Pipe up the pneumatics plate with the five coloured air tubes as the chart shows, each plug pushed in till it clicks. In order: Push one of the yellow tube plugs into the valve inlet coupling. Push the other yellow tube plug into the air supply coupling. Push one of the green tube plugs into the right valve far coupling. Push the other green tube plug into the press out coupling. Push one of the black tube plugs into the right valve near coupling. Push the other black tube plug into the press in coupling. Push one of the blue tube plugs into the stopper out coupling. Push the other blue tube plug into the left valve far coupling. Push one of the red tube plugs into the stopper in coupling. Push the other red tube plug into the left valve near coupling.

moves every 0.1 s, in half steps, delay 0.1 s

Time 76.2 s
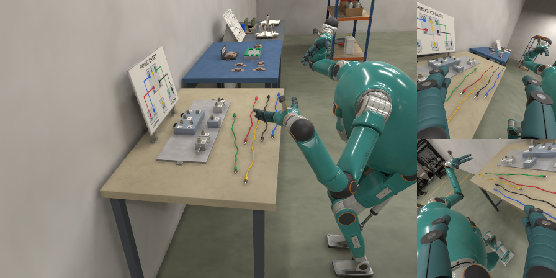C529 R623623660452549428440542568126t500425646i512574647m488574647e649657743 L552632539483507598596478518126t500575645i512426647m488426647e603689491

hold
R500496500 L500494500
R502484500e489486499 L502482500e506480492
R504468499500500502500e484472496 L502466500500500502500e514462488
R502456500e488460495 L502454500e512450491
R502448500e493450496 L502446500e508444492
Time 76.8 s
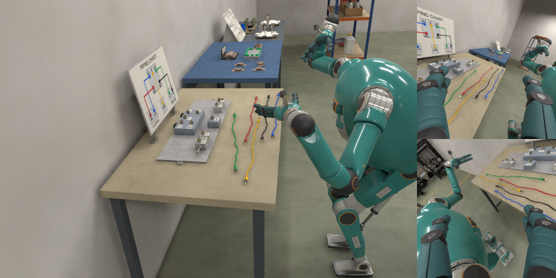C529 R623618660451549428440541568126t500425646i512574647m488574647e647653743 L553626539483507598596478518126t500575645i512426647m488426647e604685490

R502446500500500502500e495448497 L502444500500500502500e506442492
R502454500e497456497 L502452500e507448496
R502460500e499464494 L502460500e510454500
R502460500e501464494 L502460500e513452501
R502458500e502464491 L502458500e513448501
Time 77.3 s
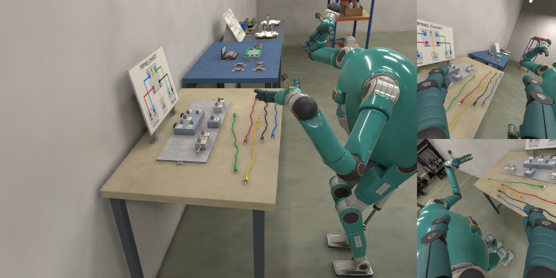C529 R624604660451549428439540568126t500425646i512574647m488574647e646640741 L553612538483506598596479518126t500575645i512426647m488426647e606670489

R502456500e504464491 L500456500e515446501
R500460500e505468488 L498460500e516446500
R498464500e507472488 L498466500e518448500
R494474501e509482485 L496476501e521454501
R492486502500500498500e508494484 L494494499499500496500e523466501
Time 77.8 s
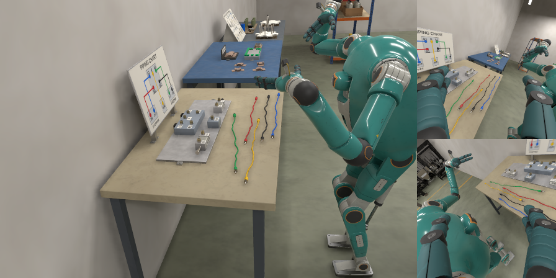C529 R624593660451549428439541568126t500425646i512574647m488574647e648630739 L553601538483506598596479518126t500575645i512426647m488426647e610655489

R492500502499500496500e504502491 L492508500e516484498
Re500502498 Le505498497
hold
hold
R502496500
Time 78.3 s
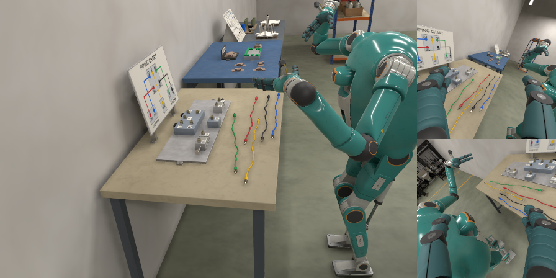C529 R623593660452549427440542568126t500425646i512574647m488574647e649630736 L552602539483507598596477518126t500575645i512426647m488426647e613651489

E501504
E504524
E510554
E516582
E518596
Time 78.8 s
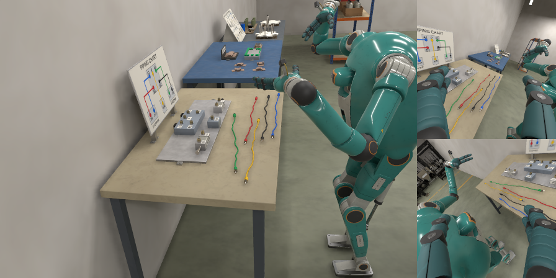C529 R623592660452549427440542568126t500425646i512574647m488574647e649630737 L552602539483507598596478518126t500575645i512426647m488426647e613651489

E517590
E512564
hold
hold
hold
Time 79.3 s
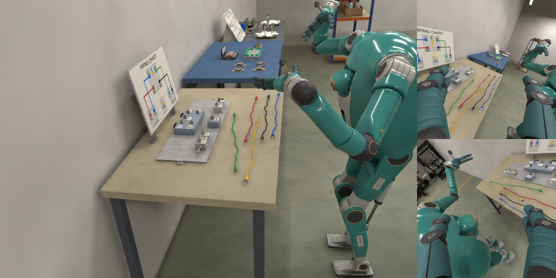C529 R623592660452549427440542568126t500425646i512574647m488574647e649630737 L552601539483507598596478518126t500575645i512426647m488426647e613651488

hold
hold
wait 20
B505498498
B516492495
B530485491
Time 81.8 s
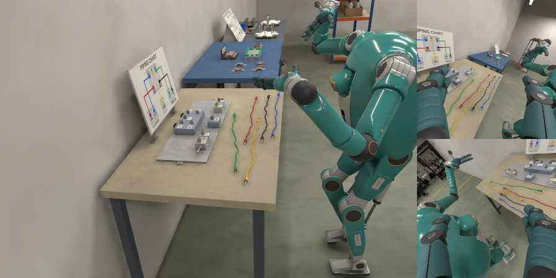C529 R623592660452549428440542568126t500425646i512574647m488574647e648630737 L552601539483507598596478518126t500575645i512426647m488426647e612651489

L489502510498500498500 B541480488
R491504507500500498500 L491502507 B548476485
B549475484
B545477486
B537482489
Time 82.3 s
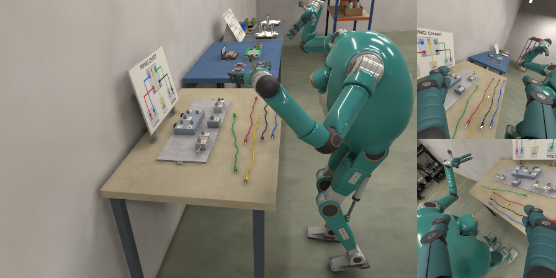C529 R605593677448549430444542571126t500425646i512574647m488574647e635630752 L528601559488508599597478513126t500575645i512426647m488426647e587650506

R504498497 B525488492
B512494496
hold
hold
hold
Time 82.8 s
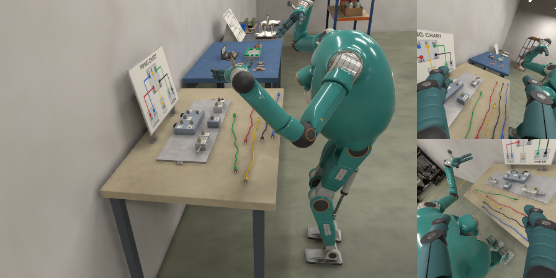C529 R595592687447549431446542572126t500425646i512574647m488574647e627630761 L516601571491508599597478511126t500575645i512426647m488426647e573650516

hold
hold
hold
hold
hold
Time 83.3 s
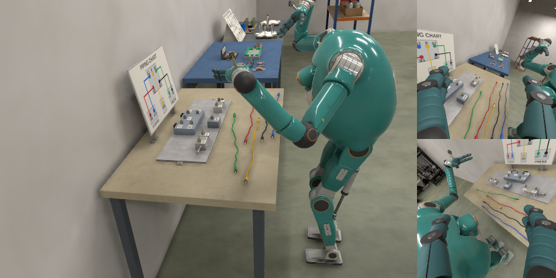C529 R596592686447549431446542573126t500425646i512574647m488574647e627630761 L516601570491508599597478511126t500575645i512426647m488426647e574650516

hold
R504498481490492490500t500502500i500498500m500498500 L489484517513500487500t500497500i500503500m500503500
R507494459479484480500t500511500i500489500m500489500 L481468533527502474500t500489500i500511500m500511500
R509492455476480473500t500512500i500488500m500488500 L475462536534504468500t500488500i500512500m500512500
R510490455473478471500t500511499i500489499m500489499 L473460535535504466500t500489500i500511500m500511500
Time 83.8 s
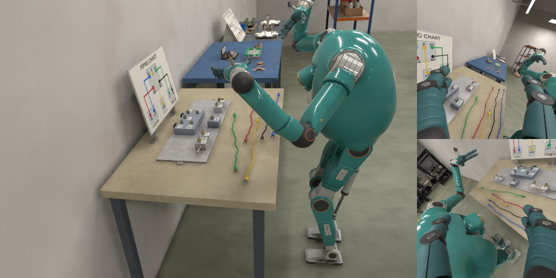C529 R597592682455548425445551566125t500428646i512570647m488570647e626630760 L514598574491499600594467508124t500571646i512430647m488430647e572651518

R513486456473480469500t500508499i500490499m500490499 L472462533535504462500t500492500i500511500m500511500
R515484456472480467500t500506500i500489500m500489500 L470462531538506457500t500494500i500511500m500511500
R515480458471480463500t500506500i500488500m500488500 L463462529539506454500t500495500i500511500m500511500
R512476461471480461500t500506500i500487499m500487499 L459466528539508453500t500494500i500511500m500511500
R510470463472480459500t500507500i500488495m500488495 L454470524538508451500t500493499i500511495m500511495
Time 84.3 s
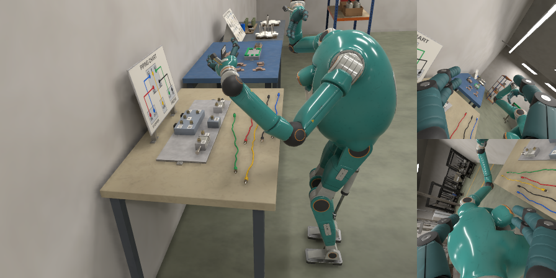C529 R602587669485536408456581538092t500443646i512552647m488552647e621631758 L506586583490468594575435486092t500557646i512448647m488448647e567655528

R509468465472480455500t500508500i500488489m500488489 L450474525537510447500t500492499i500511491m500511491
R505464468471482451500t500508500i500487485m500487485 L447480522537510445500t500492500i500513485m500513485
R500462471472482449500t500509497i500489489m500489489 L443488519538510442500t500491497i500512488m500512488
R494458473474482446500t500509492i500490494m500490494 L439496520538512440500t500491493i500511492m500511492
R488456474475482444500t500510489i500491498m500491498 L436504518538514438500t500491490i500510497m500510497
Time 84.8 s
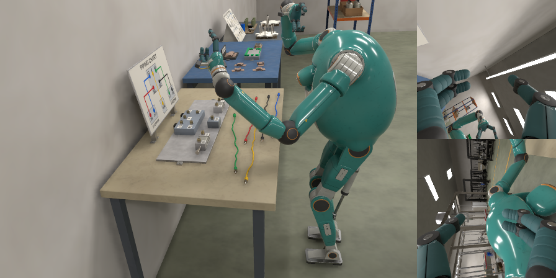C529 R604577660514510401494599509060t500454645i512531632m488531632e613634754 L491579589474444579533418453062t500546645i512467634m488467634e564658537

R479454478475482442500t500512486i500494499m500494499 L436514516537512436500t500488487i500506499m500506499
R471454480476484440500t500511491i500496500m500496500 L436524516535510437500t500489490i500505500m500505500
R463456480477484435500t500508495i500498500m500498500 L436534514535510435500t500491494
R454458479479484435500t500506499 L435540512534510433500t500494498
R444462480481484433500t500505500 L439550511532508433500t500495500
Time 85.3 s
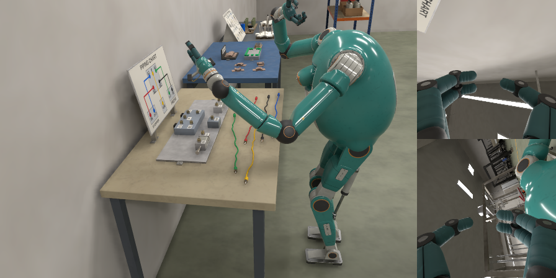C529 R598563654526475407550586491035t500471630i512523631m488523631e605636749 L472584593447443563479437425035t500529630i512477631m488477631e563657538

R436466477482484430500t500505500 L443560509532506433500t500495500
R425474476486486427500 L449568503530502434500
R418480471487486425500 L452574496528500434500
R413488468487488425500 L461582488527496435500
R408498465490490426500 L467588483527494435500
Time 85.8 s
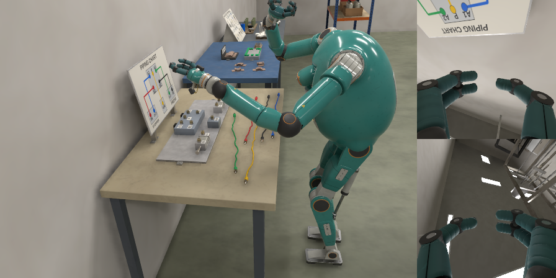C529 R578554647513448416594533494029t500477630i512522631m488522631e597637743 L456602595421467551451486414028t500523630i512478631m488478631e561641523

R405510462494490426500 L476588475523490436500
R403520460493490424500 L484590467521488436500
R404530456495492423500 L497588458519484438500
R407540451497494423500 L506588452518482441500
R411550450500496424500 L516584443516478443500
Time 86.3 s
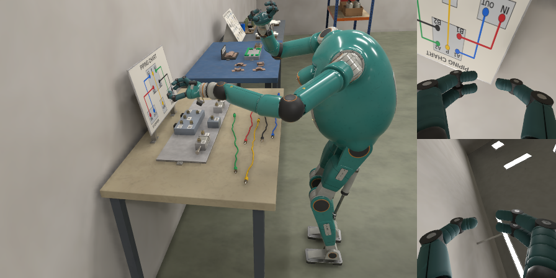C529 R551558636480444419592461504028t500477630i512522631m488522631e590632738 L450627586408509538467533412028t500523630i512478631m488478631e561622515

R417560451502496426500 L525582437514476444500e512448481
R423568449502498426500 L533576429513472446500
R432574452504502425500 L540570423512470450500
R441582454506504427500 L548568420510470451500
R451586455507506429500 L555560416508468453500
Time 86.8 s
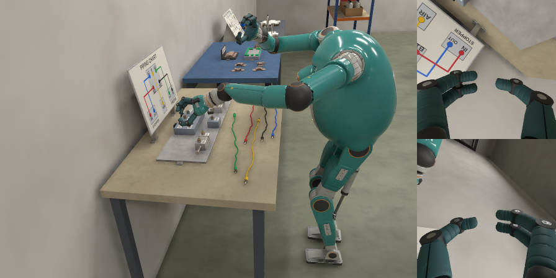C529 R527577621451471418543410506028t500477630i512522631m488522631e583621733 L458650567416550520512552415028t500523630i512478631m488478631e565610509

R462590459509508430500 L563556414507466456500
R471592463512508432500 L569552413505464456500
R479592472512510436500 L574544416504464460500
R489592476515514437500 L578542417504464462500
R498592482517516439500 L580540419502462463500
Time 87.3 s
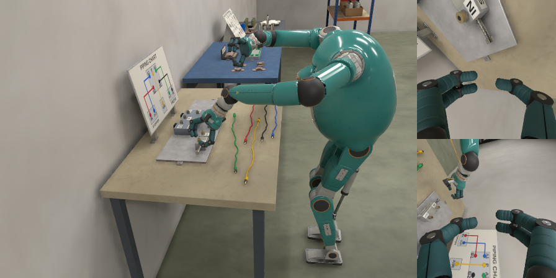C529 R517606610440521422473404495028t500477630i512522631m488522631e575609723 L479667540443582498562541433028t500523629i512478631m488478631e575603501

R506592489518518443500 L583536420500462465500
R511590495521518446500e482476465 L584532426499464467500e528476486
R518588500521520446500e484476465 L585528430499464469500
R524582507522522450500e486482464 L582524437500464471500
R529580512525522454500e486490466 L582524443498466472500
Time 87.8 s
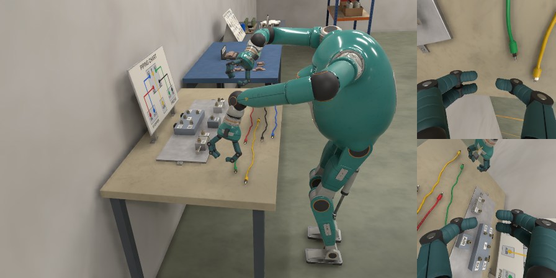C529 R520630608449560438430430489028t500477630i512522631m488522631e571604715 L501675521471595485588521458028t500523629i512478631m488478631e582598498

R533578517525522458500e486494466 L579520450496468474500
R533574521526522461500e489496468 L572516457497470478500
R534570525527522465500e491496467 L543508474499482486500
R537568527528522467500 L514502491
R535566529528522469500
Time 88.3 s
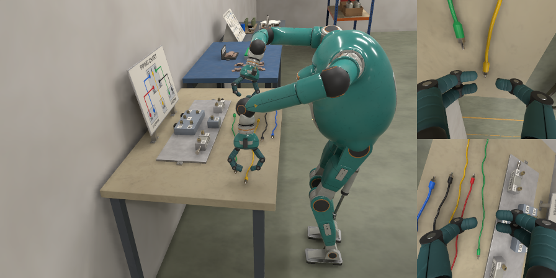C529 R530652614469589466407465494028t500477630i512522631m488522631e568603706 L521680509496598480599500483028t500523629i512478631m488478631e588595495

R536564531528522471500
R536560531529520475500
R536558533530520477500
R534552531528518479500
R534550531529518481500
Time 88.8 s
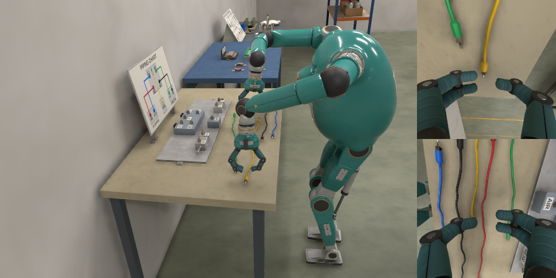C529 R540669624489599497401490507028t500477630i512522631m488522631e566605698 L521680509497598480599500483028t500523629i512478631m488478631e588595495

R531546530527518484500e495510470
R526540527526514486500
R514522517517508492500
R505508505
hold
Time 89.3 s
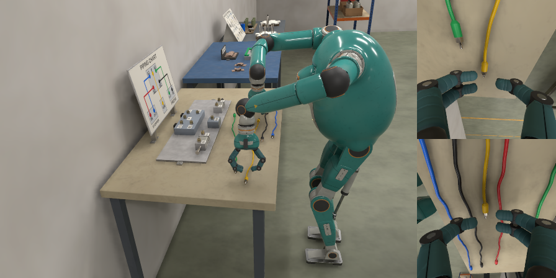C529 R548680632504598520402500520028t500477630i512522631m488522631e565609691 L521680509497598480599500483028t500523629i512478631m488478631e588595495

hold
R502510500486502503500
R505520497475502506500
R506520499473502506500
R506518499477502505500
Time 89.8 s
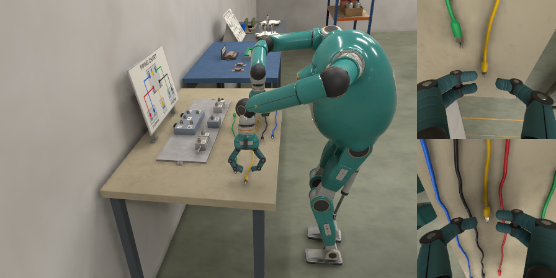C529 R549683631502600509402500521028t500477630i512522631m488522631e565611696 L521680509497598480599500483028t500523629i512478631m488478631e588595495

R507522496486502503500
R513526495
R525518492
R535508492
R539502491
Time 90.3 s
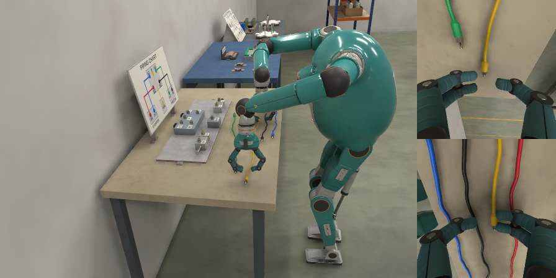C529 R553688630500600500403500523028t500477630i512522631m488522630e567616702 L521680509497598480599500483028t500523629i512478631m488478631e588595495

R537504492
R531502493
R520500496e498496498
R502500500e498492500
R484500503
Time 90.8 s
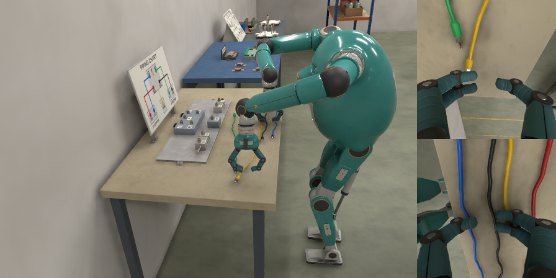C529 R561689628500600500403500522028t500477630i512522631m488522631e567617701 L521680509497598480599500483028t500523629i512478631m488478631e588595495

R469500507
R459500511
R457502511
R463502510
R477498505
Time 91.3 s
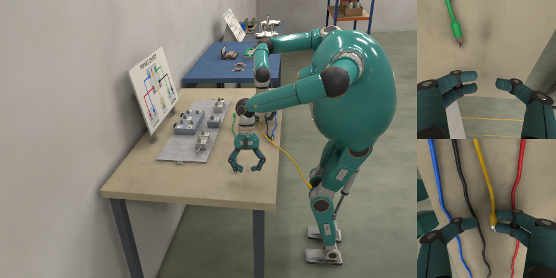C529 R552688630500600501403500523028t500477630i512522631m488521630e567616702 L521680509497598480599500483028t500523629i512478631m488478631e588595495

R490492502502500500500 L500500500
R503484497521500495500
R513478493539500491500
R511482494529500494500
R504494499512500497500
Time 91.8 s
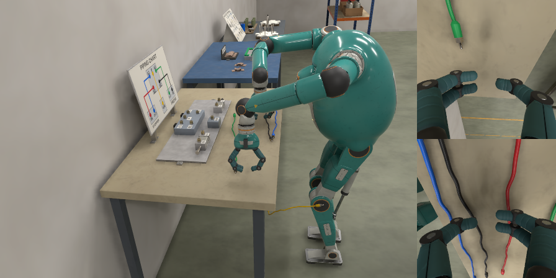C529 R551685630504598518402500522028t500477630i512522631m488522631e565612693 L521680509497598480599500483028t500523629i512478631m488478631e588595495

hold
hold
R500500498
hold
hold
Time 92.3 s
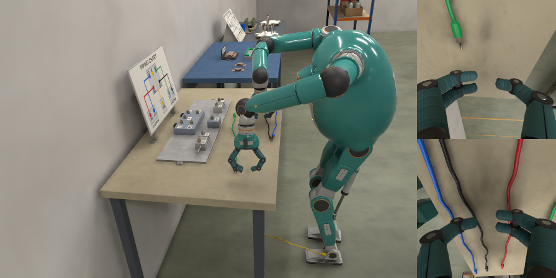C529 R552684630505598521403500522028t500477630i512522631m488522631e565612690 L521680509497598480599500483028t500523629i512478631m488478631e588595495

hold
hold
hold
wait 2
R503492512498504500500 L505492511500494500500
R508480525496510501500 L510484526500488500500
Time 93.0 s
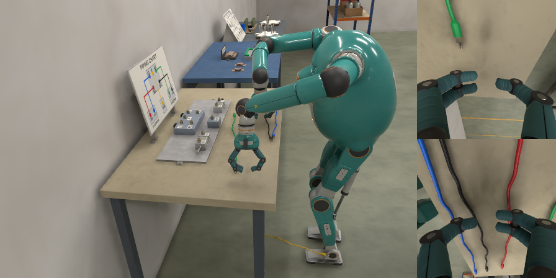C529 R552684630505598521403500522028t500477630i512522631m488522631e565612690 L521680509497598480599500483028t500523629i512478631m488478631e588595495

R513464548497518503500 L517468548498480500500
R518446570495526503500e517462584 L524454571498470500500
R523428595491534504500e533450613 L531444595500458500500
R529418612489540505500 L537440613500450502500
R531418622489542505500 L540448618500448500500
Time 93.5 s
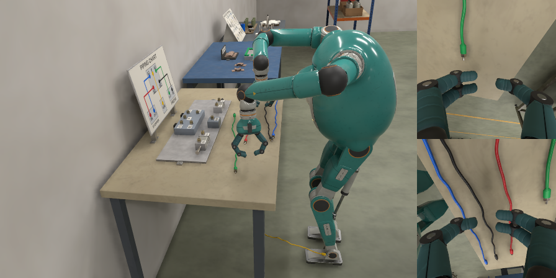C529 R555672646505599514409499541028t500477630i512522631m488522631e569604710 L527670525502598479600500508028t500523629i512478631m488478631e586594497

R532422626489540505500 L542462618500446500500
R532428628489540506500 L540480614500446500500
R534436626490540508500 L536494607500446500500
R534450624490538510500 L533506593500446500500e447516540
R532462624490536512500 L528516580500446500500e455518537
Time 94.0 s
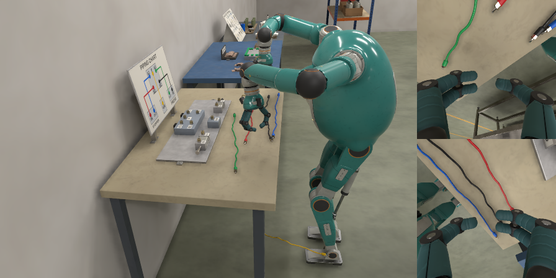C529 R564652680501600502432499573028t500477630i512522631m488522631e596592746 L538662557511598482584500555028t500523629i512478631m488478631e571599505

R531476620491532514500 L521518559500454500500e469518525
R532490616491532514500 L515518540502464500500
R530498608492530518500 L508510525502476502500
R529506602492528520500 L505508513500486500500
R527512592494526520500 L501504506500492500500
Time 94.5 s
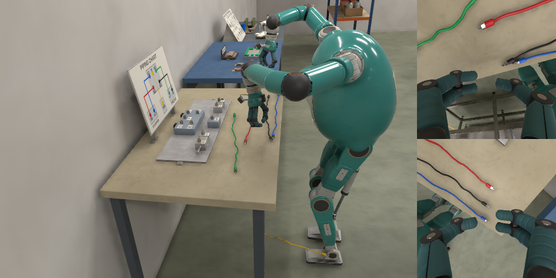C529 R572646712485599494458500591028t500477630i512522631m488522631e640586762 L543665572517598488557500582028t500523629i512478631m488478631e563603511

R522514579494524520500
R516514564495522522500
R516514552495520522500e572486476
R513512540496516517500e553492480
R508508529499512513500
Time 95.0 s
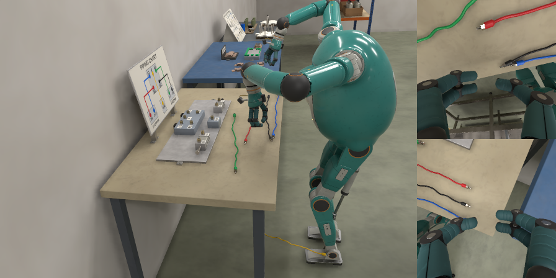C529 R577650733465593493480500598028t500477630i512522631m488522631e668579756 L543666573518598489554500584028t500523629i512478631m488478631e563603512

R505508515499508506500
R502500508
R501500504
hold
hold
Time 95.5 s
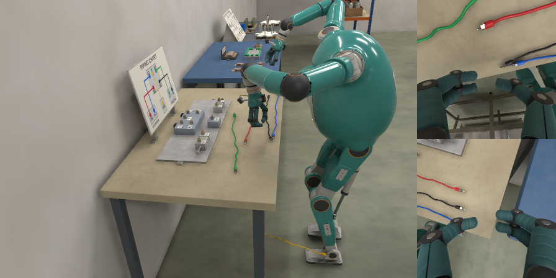C529 R578651737458591494486500599028t500477630i512522631m488522631e673578754 L543666573518598489554500584028t500523629i512478631m488478631e563603512

hold
hold
B497499500
B489496500
B479491500
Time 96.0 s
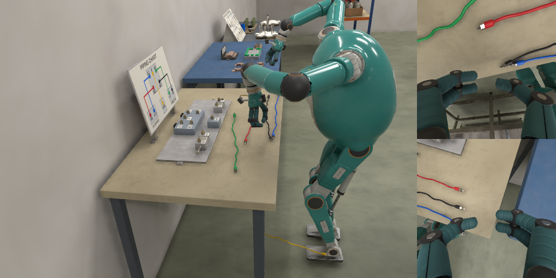C529 R578651737459591494486500599028t500477630i512522631m488522631e674578754 L544666573518598489554500584028t500523629i512478631m488478631e564603512

B469486500
B460482500
B453480500
B447478500
B443476500
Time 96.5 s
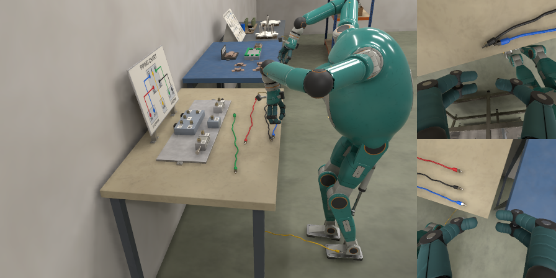C529 R601651742459591494486500599028t500477630i512522631m488522631e693578758 L566666578518598489554500584028t500523629i512478631m488478631e583603516

B441474500
B441474500
B443475500
B446477499
B451479499
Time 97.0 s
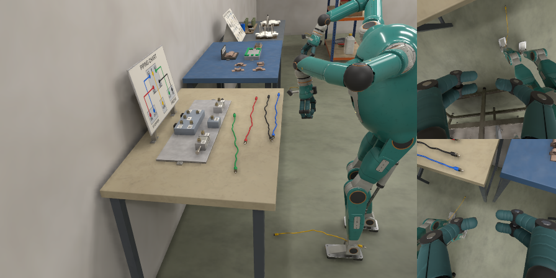C529 R636651749458591494486500599028t500477630i512522631m488522631e728578765 L601666585518598489554500584028t500523629i512478631m488478631e618603523

B458482500
B467486500
B476490500
R496500499500500500500 B486494500
R496500499
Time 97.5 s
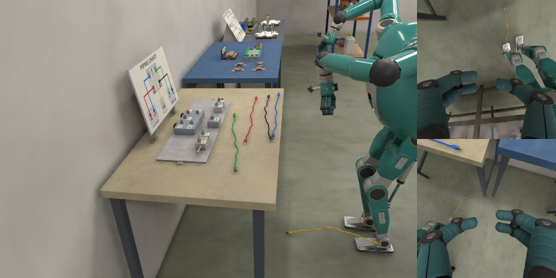C529 R657651753458591494486500599028t500477630i512522631m488522631e751578769 L622666589517598489554500584028t500523629i512478631m488478631e640603527

hold
hold
hold
hold
hold
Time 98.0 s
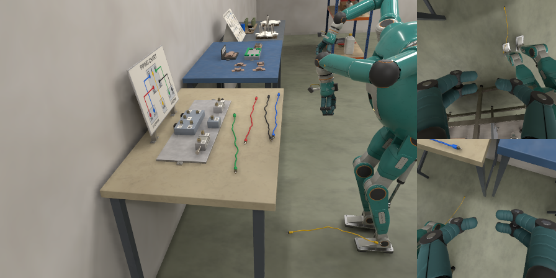C529 R657651753458591494486500599028t500477630i512522631m488522631e752578769 L621666589518598489554500584028t500523629i512478631m488478631e641603527

hold
hold
R500506500 L499506504500510500500
R500516500 L500516510500522500500
R496532499500500498500 L500530518500540500500
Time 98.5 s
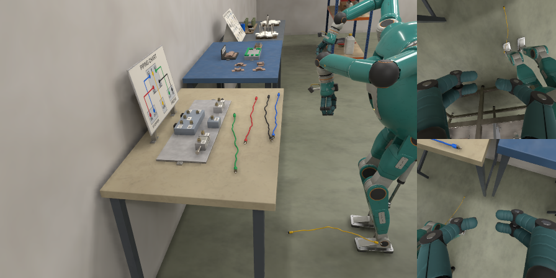C529 R657652753458591494486500599028t500477630i512522631m488522631e752578770 L622667590517598488559500581028t500523629i512478631m488478631e641603528

R494546499499500496500 L498544527500558500500
R494562499501500496500 L498558537500576498500
R494574499501500496500 L497568544500588500500
R492578500501500496500 L496576548500586500500
R492580500501500496500 L494578548500580500500e472542551
